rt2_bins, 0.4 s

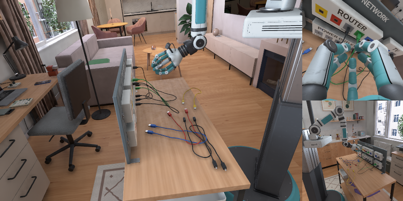R 556 261 1081, 77 41 -48, 30 -91 -29, 24, tips 0 -20 147, 20 -6 146, 12 16 147, -12 16 147, -19 -6 146. Base. Camera 108 1088 1410, 45 -75 -48, -88 -47 -9

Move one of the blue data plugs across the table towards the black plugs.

0 96 176 90 119 152 99 215 128 128 128 128 128 128 128 128 128 128 128 128 128 128 128 128 128 128
